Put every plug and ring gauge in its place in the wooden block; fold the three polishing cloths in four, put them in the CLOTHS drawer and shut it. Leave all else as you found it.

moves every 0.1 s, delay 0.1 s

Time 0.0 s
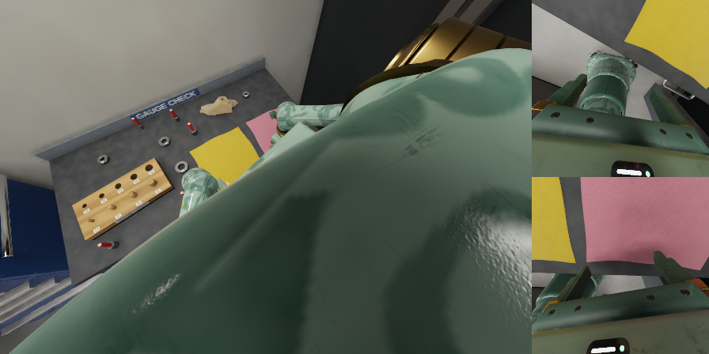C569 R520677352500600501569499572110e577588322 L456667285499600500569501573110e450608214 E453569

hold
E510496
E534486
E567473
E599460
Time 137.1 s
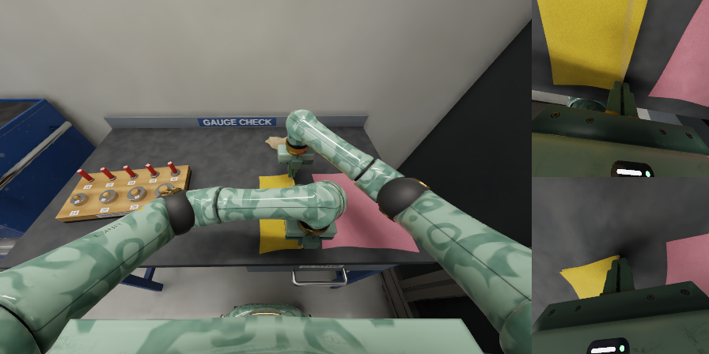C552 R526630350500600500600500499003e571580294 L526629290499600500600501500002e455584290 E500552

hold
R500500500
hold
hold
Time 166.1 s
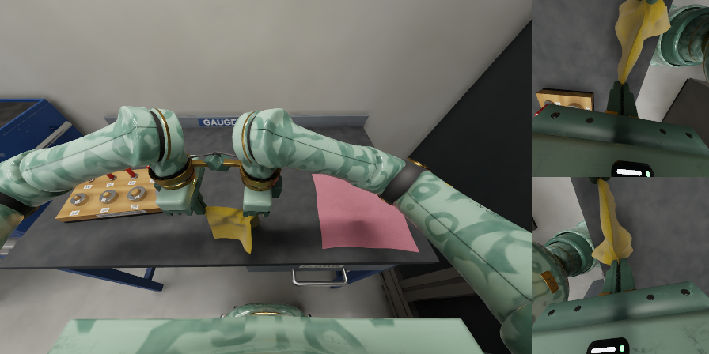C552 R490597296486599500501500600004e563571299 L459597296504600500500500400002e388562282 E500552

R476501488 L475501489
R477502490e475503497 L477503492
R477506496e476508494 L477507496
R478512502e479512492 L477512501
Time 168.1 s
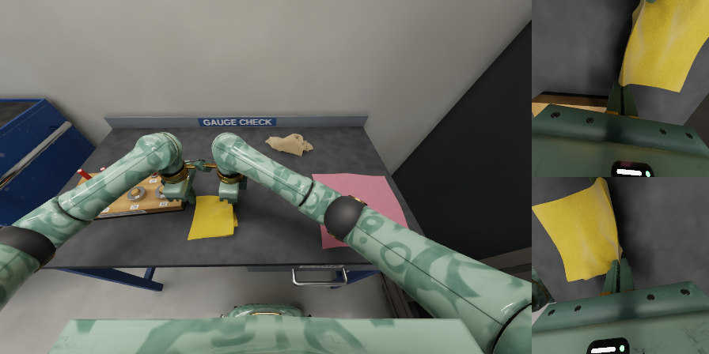C552 R474628324486599499500501600003e542586287 L442628324504600499500499400002e392583271 E500552

R500503507 L501502507
hold
hold
hold
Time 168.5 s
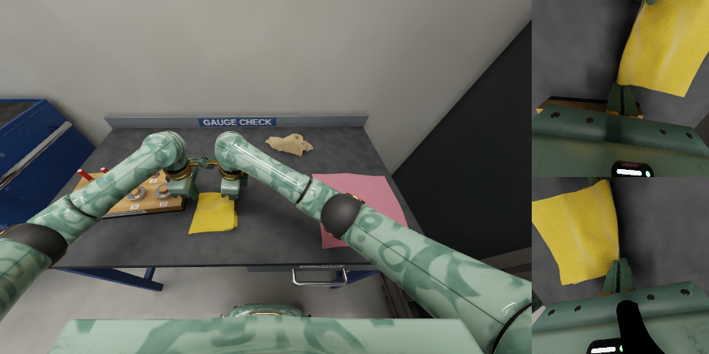C552 R474630327486599500500500600003e541585288 L442629327504600500500500400002e394584273 E500552

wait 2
R501499500500500500523 L500499500500500500524
R500498500500500500527 L500499500500500500528
R500497500 L501498500
R500497499 L501496499
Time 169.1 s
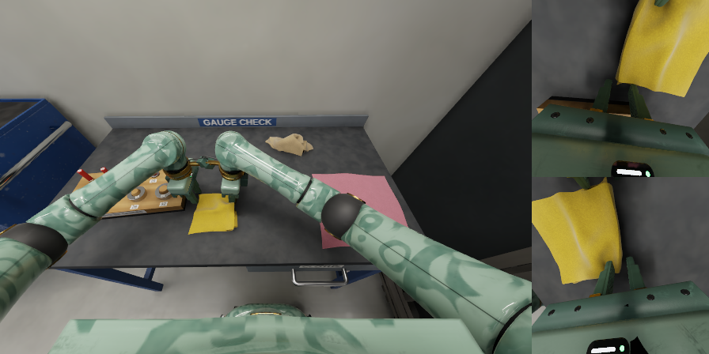C552 R474629327486599500500500600030e541585288 L442629328504600500500500400030e394584273 E500552

L500497499
hold
hold
hold
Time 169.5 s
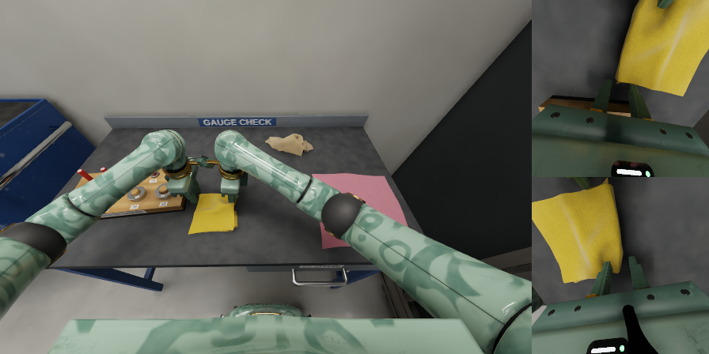C552 R474629327486599500500500600030e541585288 L442628327504600500500500400030e394584273 E500552

R501486501 L499489501
R503474502 L498478502
R507475501 L499476501
R512481501500500499503 L503479500500500499503
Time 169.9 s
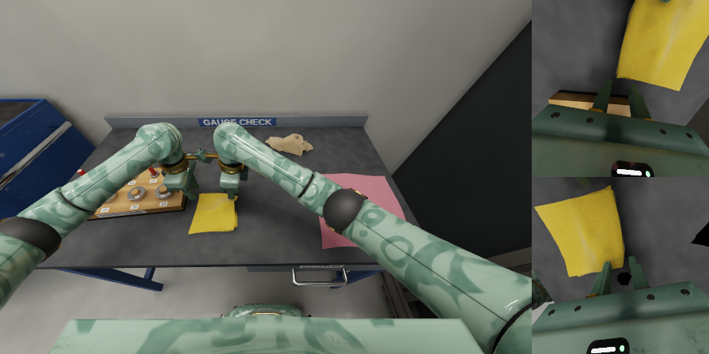C552 R474622328486599500500500600030e541583290 L441622328504600500500500400030e393581275 E500552

R520486500 L511483498e503494507
R527488498500500499500 L519486496500500499500e507497509
R534491495500500498500e529504503 L528489495500500499500e511498512
R540492495e535504502 L534490494500500498500e515498515
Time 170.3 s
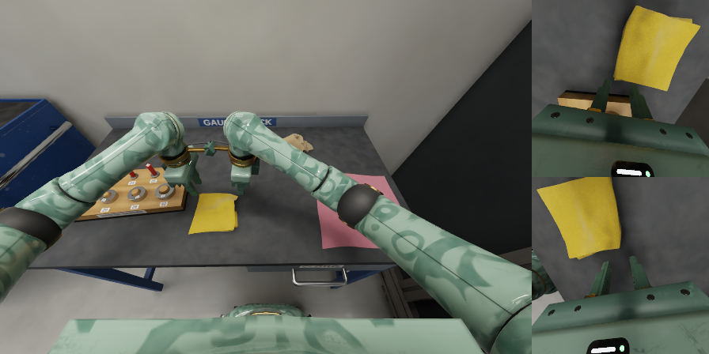C552 R486615327488599501501499600033e552583292 L449615327505600500500500400033e395578279 E500552

R545493494499500498500e542501501 L539491493e519499517
R549494493499500498503e546498500 L543493493500501498503
R552495493e549497497 L546494493
R555496492499500498500e550497493 L546495492500500498500
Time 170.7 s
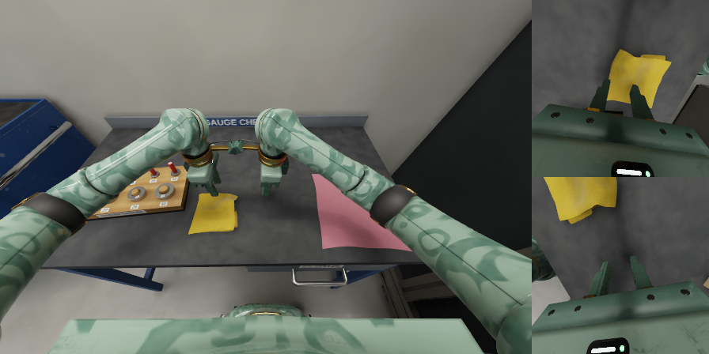C552 R504613325489599501501499600036e567583292 L465612324508600500499500400036e402577285 E500552

R555497492e548496490 L545496493
R554497492499500498500e547495486 L543497494500500498500
R552498493e543495483 L539498495
R551499494499500498503e540495481 L536499496500500499503
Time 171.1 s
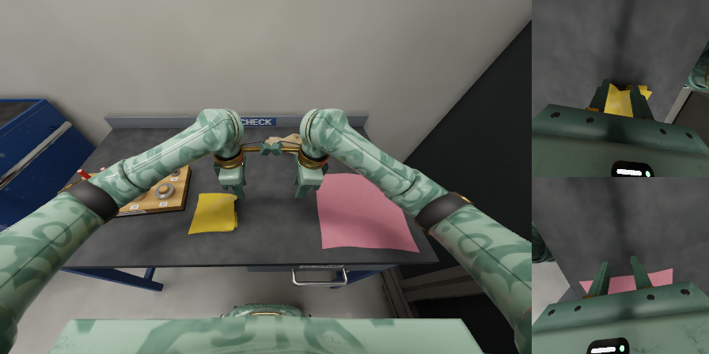C552 R531611321491600501501499600036e593582285 L487611321510600500499500400036e419578293 E500552

R548500495499500498500e535496480 L535500497500501499500
R546501496499500498500e531496480 L535501497
R544502497e528497479 L535502497
R543503497499501498500e526497478 L535502497501501498500
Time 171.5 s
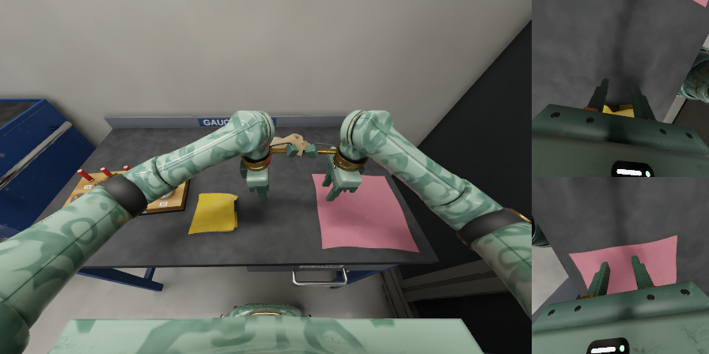C552 R549611319493600500501500600039e604581278 L500611320510599499499499400039e429578295 E500552

R543505497500501498500e523497476 L535503498
R542506497500501498500e521499475 L535504498
R543507497500501498500e519499476 L536506498500501499500
R543508498500501498503e517500476 L535507498500501499503
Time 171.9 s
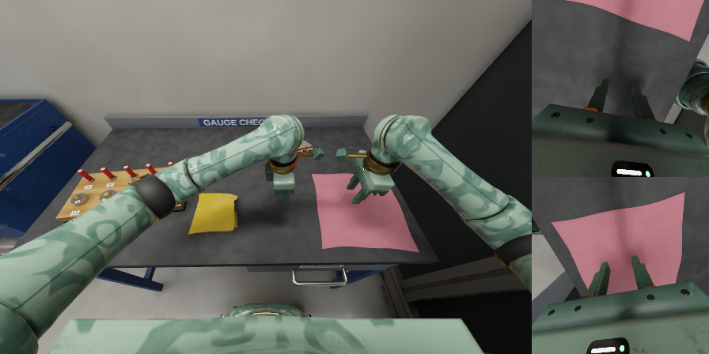C552 R570614318496600500502500600039e617580265 L518614320512599499497500400039e447579295 E500552

R543509499500501498500e514500476 L535507499
R543510498500501498500e512500477 L535508499
R543511498500501498500e510501478 L535509499501500498500
R541512499500501498500e507502481 L534510500501501498500
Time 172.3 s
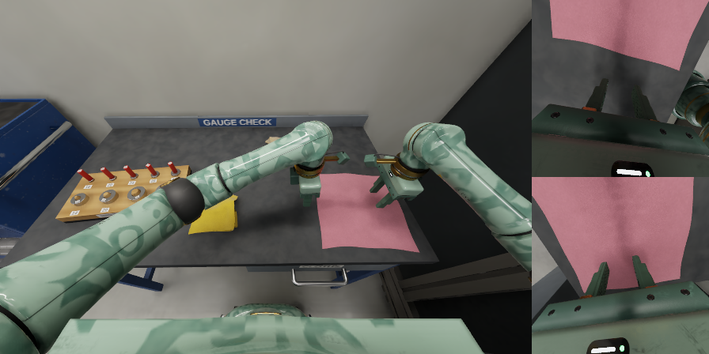C552 R589618317498600500503500600042e622580255 L534618319513599499497499400042e462578292 E500552

R532509499 L527508501
R522506499 L518506501
R511503499 L508503501
hold
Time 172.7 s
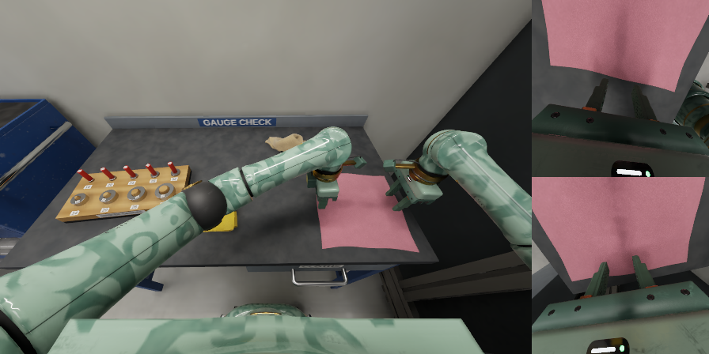C552 R600622317499600500504500600042e623580250 L543621320513599499496500400042e471577290 E500552

R499499500500500499500
hold
R500500500
L500499499
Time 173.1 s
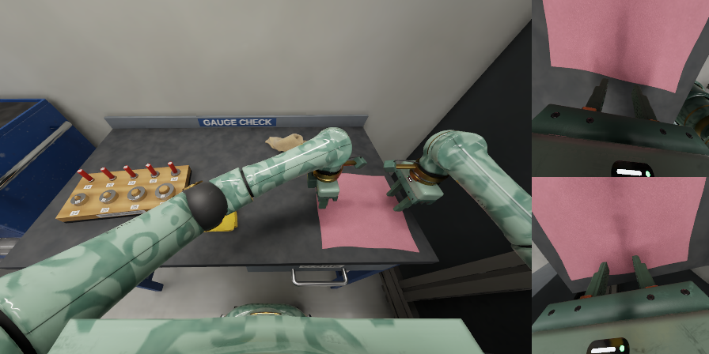C552 R600622317500600500504500600042e624580250 L543621320514599499496500400042e470577290 E500552

L500500499
R504501500 L502502500
R509504500 L505505501500500501500
R512507500 L507508501
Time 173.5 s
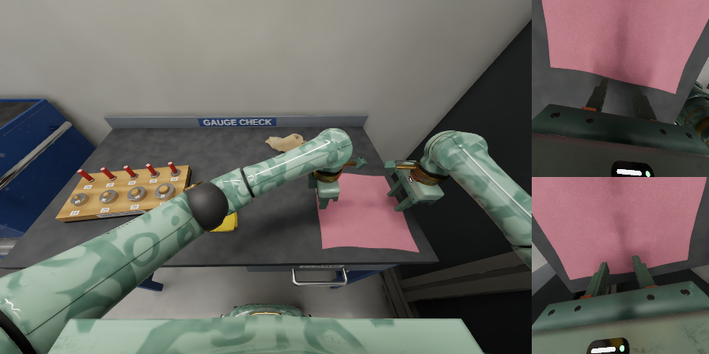C552 R602623317500600500504500600042e624580249 L544622320513599499496500400042e472576289 E500552

R513509500 L507510500500500501500
R511511500 L505511500500500502500
R508512500e495509496 L503511500501500502500
R506513500e493511497 L502512500
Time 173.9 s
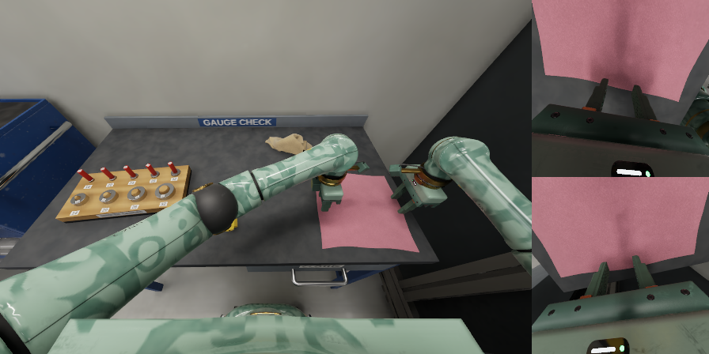C552 R607627317500600500504500600042e623582248 L546627320511599499496499400042e476576288 E500552

R503513500 L501512500
R501511500 L501509499
R500508500 L500506499
R500505499 L500503500
